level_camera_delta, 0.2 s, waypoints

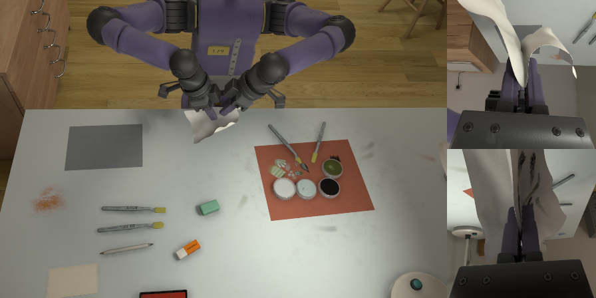R 45 776 618, 42 90 -4, 9 0 100, 2. L 73 748 614, -49 87 4, -9 -1 -100, 6. Camera 958, 8 83 55, 100 -9 0

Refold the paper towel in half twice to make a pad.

R500500500500500500501 L506497500500500500498
